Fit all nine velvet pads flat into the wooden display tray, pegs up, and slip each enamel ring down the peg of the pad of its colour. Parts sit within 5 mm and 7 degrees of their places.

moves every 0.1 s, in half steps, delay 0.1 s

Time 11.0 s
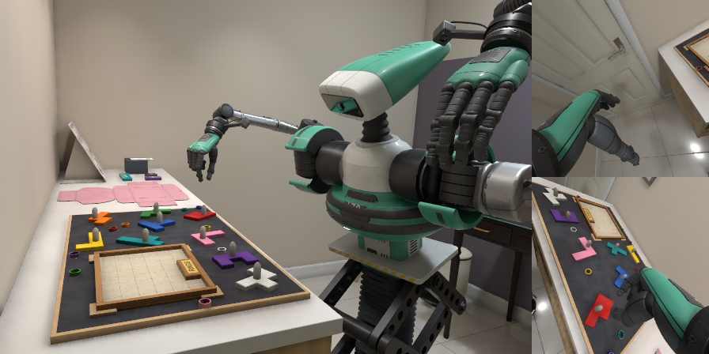C509 R457549553500600500448500415012t515528624i515566625m506543574r490540566l479539559e543515606 L562507373499600500578501563096t515512623i521394624m504394625r487393622l472396602e638522382

R502570501
R502560501
R501544503
R501528503
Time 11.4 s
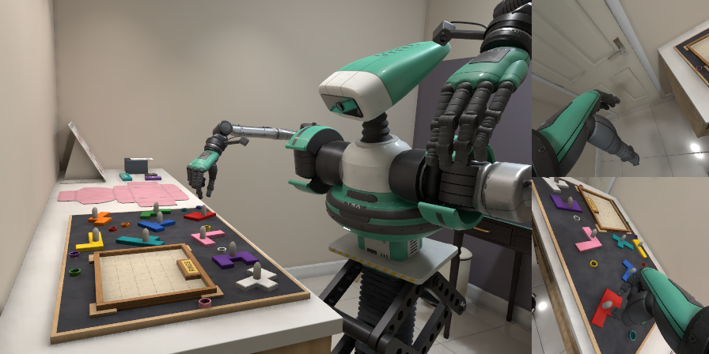C509 R457563553500600500448500415012t515528624i515566625m506543574r490540566l479539559e544517606 L562507373499600500578501563096t515512623i521394624m504394625r487393622l472396602e638522382

hold
R500502500
hold
hold
R499508497498500499500
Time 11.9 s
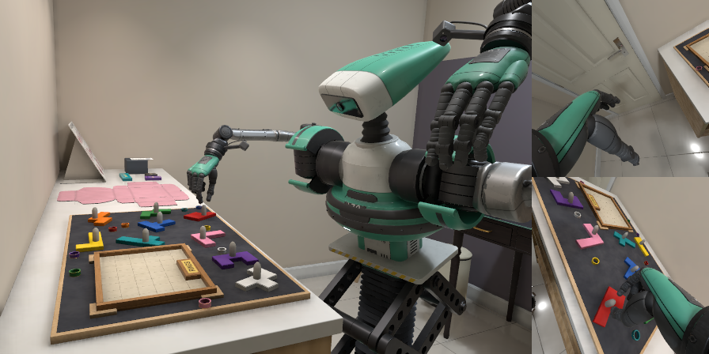C509 R457565553500600500448500415012t515528624i515566625m506543574r490540566l479539559e544518606 L562507373499600500578501563096t515512623i521394624m504394625r487393622l472396602e638522382

R497518497
R496530498
R498534499t500504500i500498500
R500530500t500506500i500496500
